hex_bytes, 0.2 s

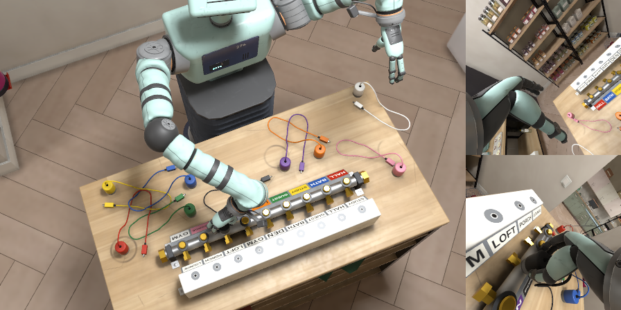R -91 1470 395, -1 100 3, -93 0 -36, 33, tips 13 15 104, 20 61 106, 4 61 105. L 330 1082 699, 0 100 0, -37 0 93, 81, tips 13 10 103, 18 -89 104, 3 -90 105. Base. Camera 1572, -4 92 39, 100 4 0

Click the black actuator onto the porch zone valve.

8027FC7AE8008008006637F77A58007FA87C800806879801800800800800800800000800800800800800800800800800800800800
